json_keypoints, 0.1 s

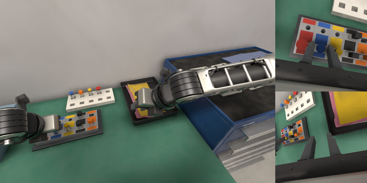R 411 -139 130, 56 32 -76, -5 -91 -42, 29. L 484 174 59, 54 -3 -84, -5 -100 0, 31. Base. Head -20 40. Camera 120 -29 465, 72 -26 -64, -34 -94 0
{"right": {"points": [343.7, -177.5, 221.8, 412.2, -116.5, 140.6, 409.7, -160.9, 120.0]}, "left": {"points": [419.4, 177.2, 159.3, 483.1, 148.5, 58.5, 485.8, 199.0, 58.6]}, "base": [0.0, 0.0, 0.000], "head": [-0.350, 0.698]}

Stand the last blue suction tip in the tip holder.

{"right": {"points": [343.6, -177.3, 221.7, 412.1, -116.3, 140.5, 409.6, -160.7, 119.9]}, "left": {"points": [419.4, 177.2, 162.3, 483.1, 148.5, 61.5, 485.8, 199.0, 61.6]}, "base": [-0.1, 0.0, 0.000]}
